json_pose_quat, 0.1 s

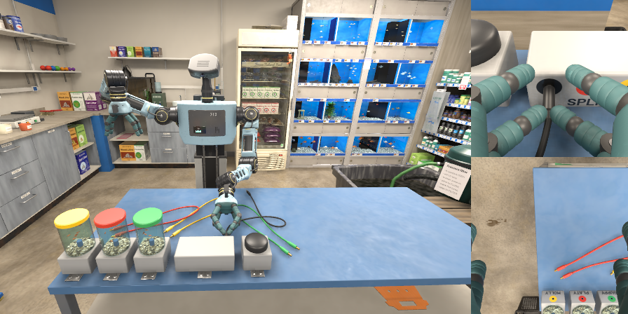R 330 -346 1167, 0 0 -100, 0 100 0, 112, tips 19 -66 131, 19 66 131, -19 66 131, -19 -66 131. L 682 97 922, 94 -1 -33, -1 -100 -1, 23, tips 19 20 131, 19 -19 131, -19 -9 127, -19 8 127. Base. Camera 1287 94 1411, -93 5 -35, 5 100 1
{"right": {"position": [0.330, -0.346, 1.167], "rotation": [0.002, 0.000, 1.000, 0.001], "gripper": 0.112, "thumb": [0.019, -0.066, 0.131], "index": [0.019, 0.066, 0.131], "middle": [-0.019, 0.066, 0.131], "ring": [-0.019, -0.066, 0.131]}, "left": {"position": [0.682, 0.097, 0.922], "rotation": [0.001, 0.815, -0.008, 0.580], "gripper": 0.023, "thumb": [0.019, 0.020, 0.131], "index": [0.019, -0.019, 0.131], "middle": [-0.019, -0.009, 0.127], "ring": [-0.019, 0.008, 0.127]}, "base": [0.000, 0.000, 0.000]}

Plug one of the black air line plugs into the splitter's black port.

{"right": {"position": [0.333, -0.346, 1.166], "rotation": [0.001, 0.000, 1.000, 0.001]}, "left": {"position": [0.705, 0.097, 0.921], "rotation": [0.002, 0.811, -0.008, 0.585], "index": [0.019, -0.020, 0.131], "middle": [-0.019, 0.014, 0.115], "ring": [-0.019, -0.014, 0.113]}}
